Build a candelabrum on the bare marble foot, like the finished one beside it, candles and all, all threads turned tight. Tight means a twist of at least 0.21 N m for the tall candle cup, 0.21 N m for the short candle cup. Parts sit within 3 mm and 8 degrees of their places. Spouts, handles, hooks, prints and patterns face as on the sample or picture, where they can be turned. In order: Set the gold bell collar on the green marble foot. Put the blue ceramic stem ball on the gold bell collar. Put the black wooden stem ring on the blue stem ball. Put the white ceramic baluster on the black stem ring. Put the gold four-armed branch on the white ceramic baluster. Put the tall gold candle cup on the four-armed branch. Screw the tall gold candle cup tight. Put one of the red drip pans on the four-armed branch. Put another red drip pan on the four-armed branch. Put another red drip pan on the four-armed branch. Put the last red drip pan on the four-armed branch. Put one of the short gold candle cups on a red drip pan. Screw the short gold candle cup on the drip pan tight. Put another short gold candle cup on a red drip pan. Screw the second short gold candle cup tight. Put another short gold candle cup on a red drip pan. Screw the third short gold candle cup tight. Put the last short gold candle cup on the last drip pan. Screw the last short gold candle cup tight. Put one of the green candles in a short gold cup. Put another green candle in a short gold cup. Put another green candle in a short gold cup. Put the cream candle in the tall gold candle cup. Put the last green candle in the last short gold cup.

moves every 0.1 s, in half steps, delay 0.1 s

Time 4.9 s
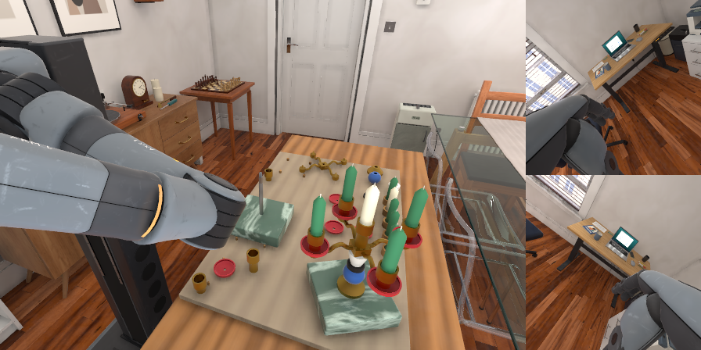C531 R330537250500600499461500408096t517487622i529606624m506607625r482607621e271503328 L428553247500600501539499592096t517513622i529394623m506393625r482393621e475561329

B496500499
R502500501 L502500501 B488500501
B478500501
B468500501
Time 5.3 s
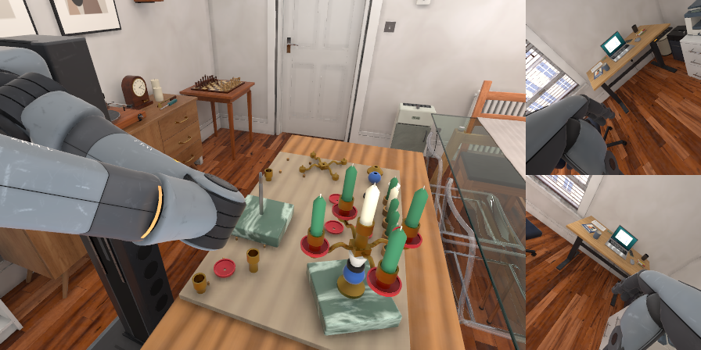C531 R331538252500600500460500408096t517487622i529606623m506607625r482607621e272502331 L429554249500600501540499592096t517513622i529394623m506393625r482393621e475561330

B459500501
B452500501
B446500500
B440500500
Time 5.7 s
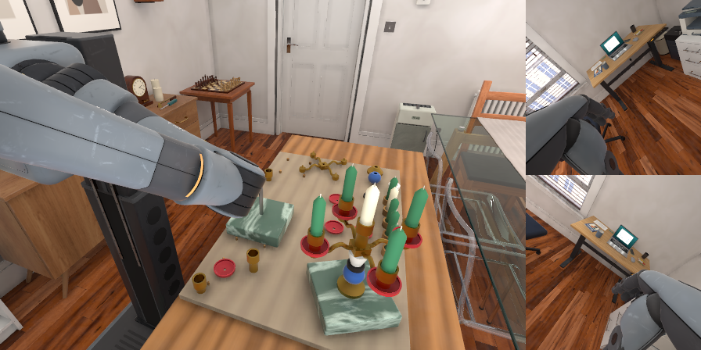C531 R339537270500600500460500408096t517487622i529606623m506607625r482607621e278502346 L437553267500600501540499592096t517513622i529394623m506393625r482393621e482561346

B436500500
B433500501
B432500501
B433500501
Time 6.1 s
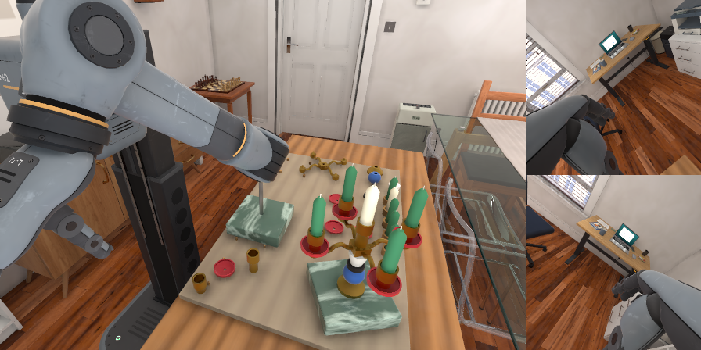C531 R351537296500600500460500408096t517487622i529606623m506607625r482607621e289502371 L448553294500600501540499592096t517513622i529394623m506393625r482393621e493561371

B435500500
B439500500
B443500500
B449500501
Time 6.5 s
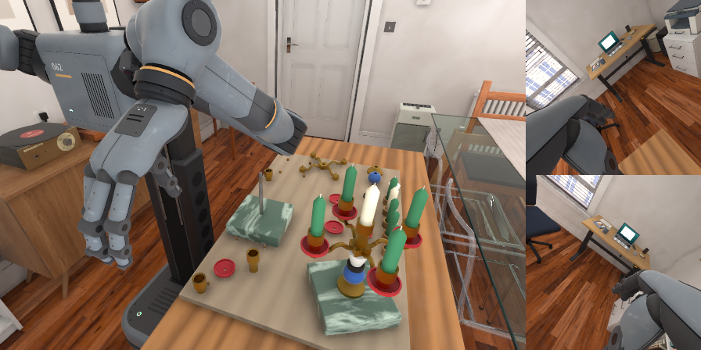C531 R362537322500600499461499408096t517487622i529606623m506607625r482607621e301502397 L460553320500600501539499592096t517513622i529394623m506393625r482393621e505561398

B457500501
B465500500
B474500500
B484500500
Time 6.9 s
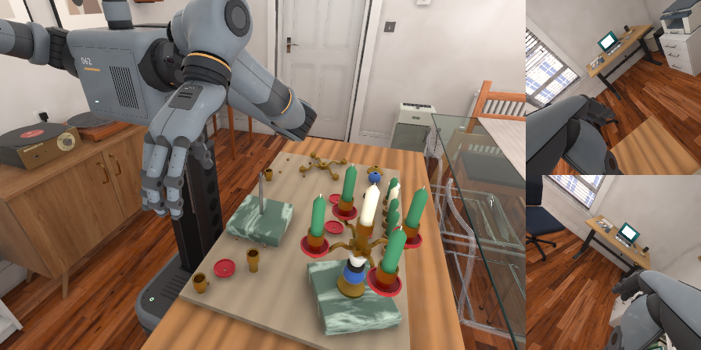C531 R370537339500600499461499408096t517487622i529606623m506607625r482607621e309502415 L467553337500600500539500592096t517513622i529394623m506393625r482393621e513561416

hold
B500500504
B501500511
B500500520
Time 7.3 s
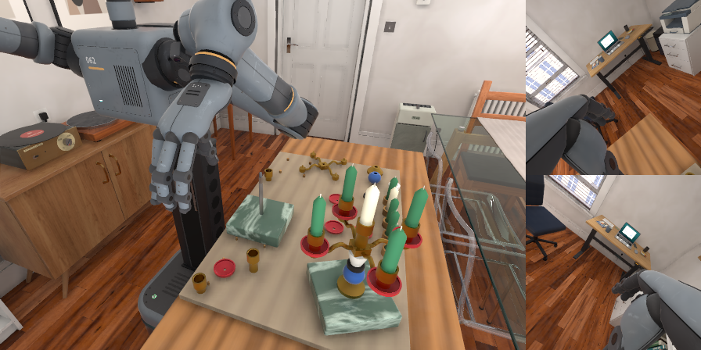C531 R371537340500600499461499408096t517487622i529606623m506607625r482607621e311502419 L469553339500600501539499592096t517513622i529394623m506393625r482393621e514561420

R505498503 L504498505 B500500529
B500500537
B500500545
B500500551
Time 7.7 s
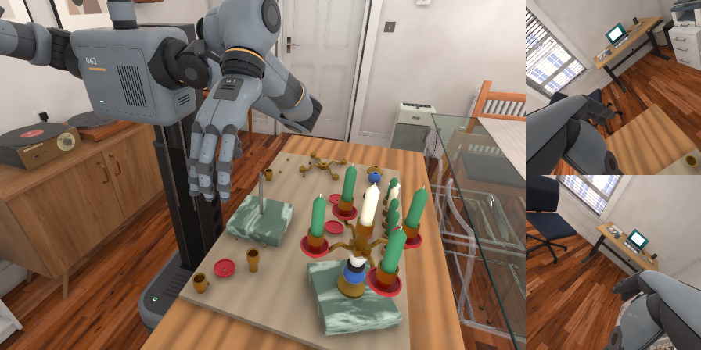C531 R384537338500600499470499405096t517487622i529606623m506607625r482607621e316502411 L482553346500600501530499595096t517513622i529394623m506393625r482393621e518561429

R501502498 L501500498 B500500556
L502500501 B500500561
B500500566
B500500572
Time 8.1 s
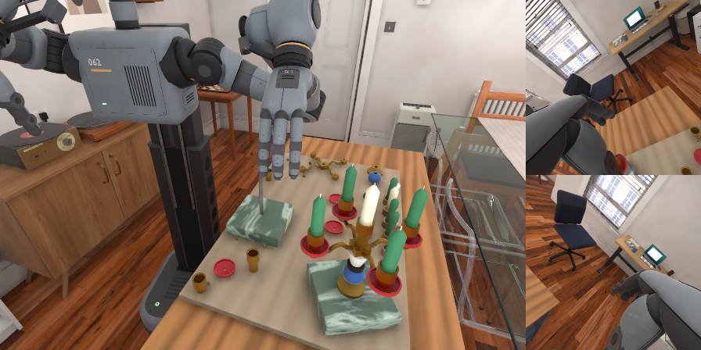C531 R409537336500600500487500401096t517487622i529606623m506607625r482607621e328502397 L503553361500600501513499599096t517513622i529394623m506393625r482393621e525561449

R501498501 B500500576
L501500501 B500500579
B500500581
B500500582
